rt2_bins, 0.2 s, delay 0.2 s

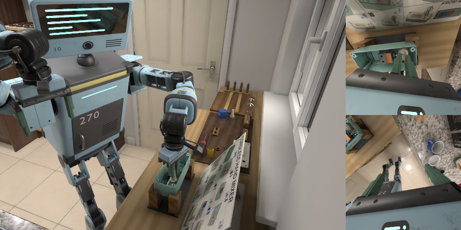R 329 -281 417, 0 0 -100, 0 -100 0, 110. L 540 4 163, -1 0 -100, 3 -100 0, 11. Base. Camera 940 -471 760, -56 66 -50, 75 66 2

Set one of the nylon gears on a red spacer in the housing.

0 128 128 128 128 128 128 0 128 128 124 128 128 128 255 128 128 128
